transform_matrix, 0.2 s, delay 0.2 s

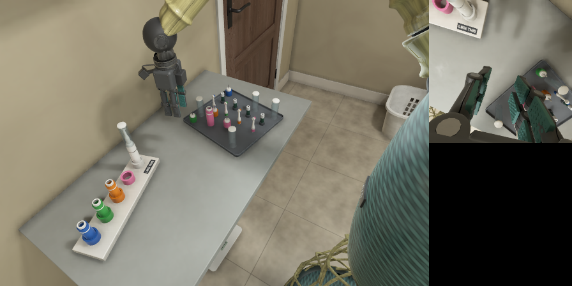R 749 -156 194, 0 0 -100, 19 -98 0, 41. Base. Camera 290 367 724, 37 -59 -72, -88 -46 -7
matrix: 0.982 0.190 0.003 0.749 0.190 -0.982 0.003 -0.156 0.004 -0.003 -1.000 0.194; gripper: 0.041
base: 0.000 0.000 0.000

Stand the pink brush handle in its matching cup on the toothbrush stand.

matrix: 0.982 0.189 0.000 0.728 0.189 -0.982 0.000 -0.252 0.000 0.000 -1.000 0.164
